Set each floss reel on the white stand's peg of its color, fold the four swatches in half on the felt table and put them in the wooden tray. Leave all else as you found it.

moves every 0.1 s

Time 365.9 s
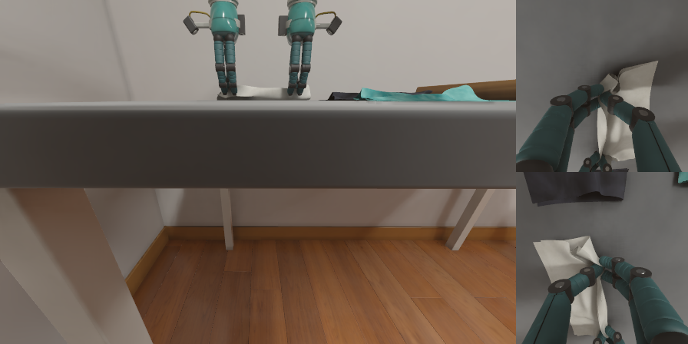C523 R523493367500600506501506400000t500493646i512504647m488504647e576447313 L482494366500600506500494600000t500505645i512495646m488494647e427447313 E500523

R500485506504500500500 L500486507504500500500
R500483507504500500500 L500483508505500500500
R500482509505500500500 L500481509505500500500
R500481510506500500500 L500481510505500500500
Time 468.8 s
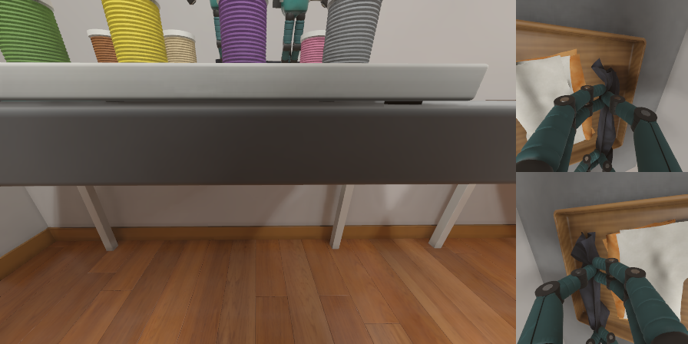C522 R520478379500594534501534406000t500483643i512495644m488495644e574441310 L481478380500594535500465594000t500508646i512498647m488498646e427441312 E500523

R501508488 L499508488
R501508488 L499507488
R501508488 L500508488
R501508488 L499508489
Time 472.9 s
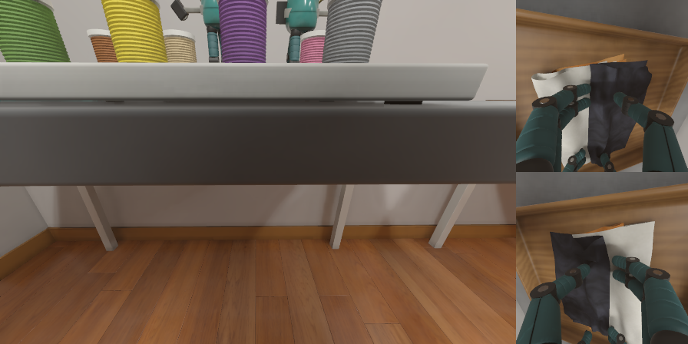C522 R520490362500596530501530404034t500473645i512524647m488524647e585446308 L481490363500595530499470595035t500527645i512475646m488475647e416446310 E500523

R500499497497500500500 L501498497m500499500
R500498497 L500498497498500500500
R500498497498500500500 L500498497497500500500
R500496498497500500500 L500497498497500500500
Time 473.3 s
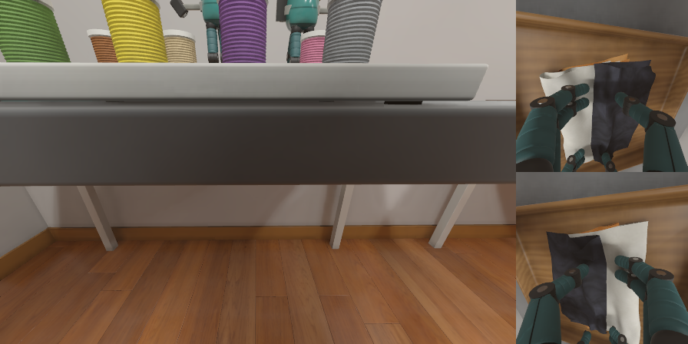C522 R520489360500596526501526404037t500472646i512526647m488526647e584445309 L481489362500597526500474597036t500527645i512474646m488474646e417445311 E500523

R499494499497500500500 L500494499497500500500
R499491499496500500500 L500491499496500500500
R500488499494500500500 L500488499494500500500
R501484502493500500500 L501484500492500500500
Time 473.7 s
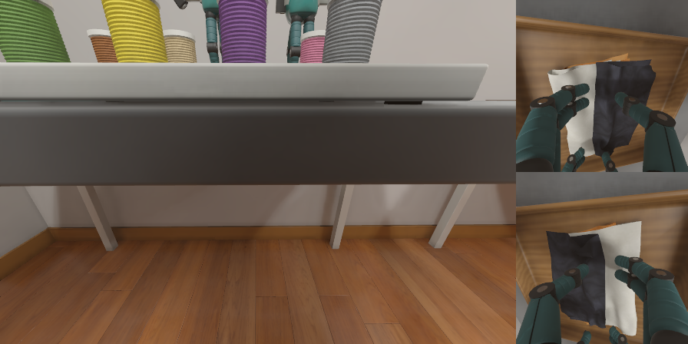C522 R520485360500598520500520402037t500472646i512526647m488526647e582444309 L481486361500598520500480598036t500527645i512474646m488474646e419444311 E500523

R500482504492500500500 L500482503492500500500
R500483505492500499500 L500484505493500500500
R500487505493500499500 L500487505494500500500
R500491504495500500500 L500490503495500500500
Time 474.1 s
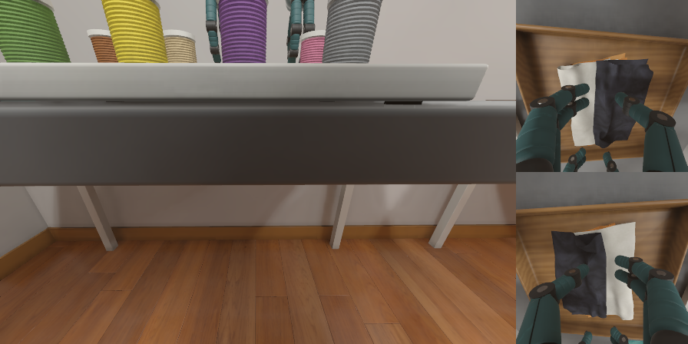C522 R520479361500600508501508400037t500472646i512526647m488526647e575441310 L481479363500600509499491600036t500527645i512474646m488474646e426441312 E500523

R500493502497500500500 L500493502496500500500
R500496501 L500497501
hold
hold
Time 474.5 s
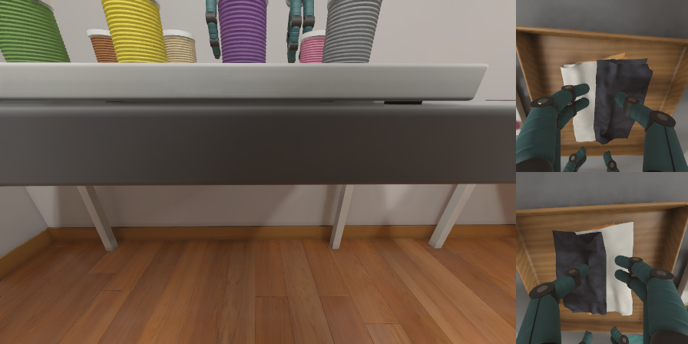C522 R520477362500600505501505400037t500472646i512526647m488526647e573440310 L481477363500600505499495600036t500527645i512474646m488474646e428440312 E500523

R500501498t500501500i500499500m500499500 L500500498
R500501494t500504499i500497499m500497499 L499501494t500497499i500503499m500503499
R500501490499500500500t500501500i500499500m500499500 L499501490499500500500t500499500i500501500m500501500
R500500488 L498502487t500496499i500503499m500503499
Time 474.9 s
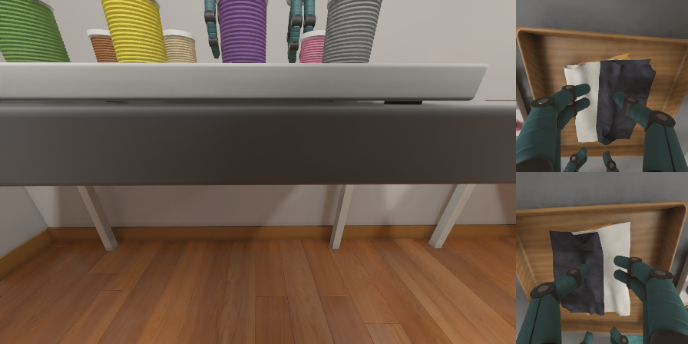C522 R520477360500600505501505400033t500474645i512525646m488525646e574440310 L481477361500600505499495600034t500526645i512475646m488475646e426440312 E500523

R500501485498501500500 L498502484499501500500t500491498i500506499m500507499e488494496
R500501481 L498502480499501500500t500499500i500501500m500501500e486490494
R500501479498500500500 L498502478498500500500t500503501i500497501m500498501e486493494
R500501480 L498503478i500496501m500496501
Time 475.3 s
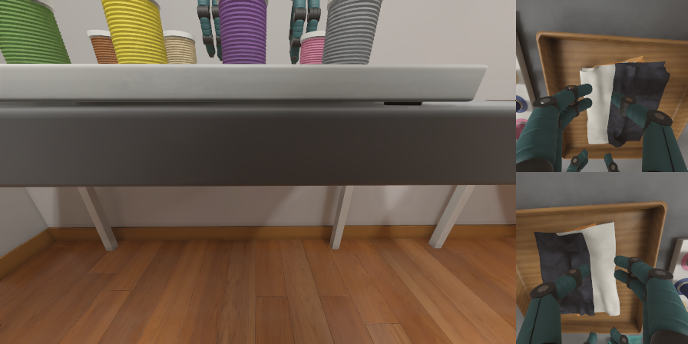C522 R520477351500600503500503400034t500474645i512525647m488525647e579440309 L480478352500600503500497600028t500523644i512477646m488478646e420438309 E500523

R500502481498500500500 L498503480498500500500t500503501
R500501482e507496497 L498502482
R500501485498500500500e507495496 L498502484
R500500488e505493496 L498501487499501500500
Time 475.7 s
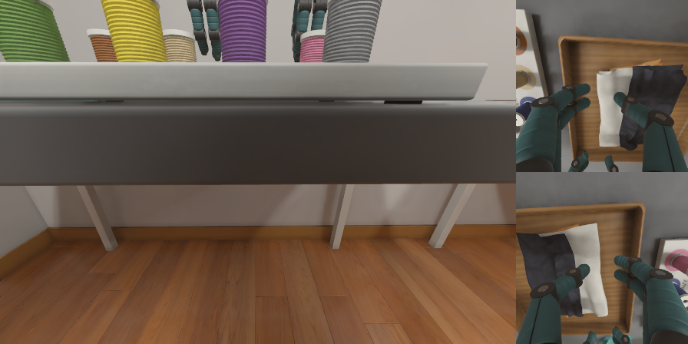C522 R520478344500600501500501400034t500474645i512525647m488525647e582439308 L479479344500600502500498600033t500526645i512475646m488475646e416438308 E500523

R500500492e504492496 L499501491
R500500495e502493497 L500500494499500500500
R500500497
hold
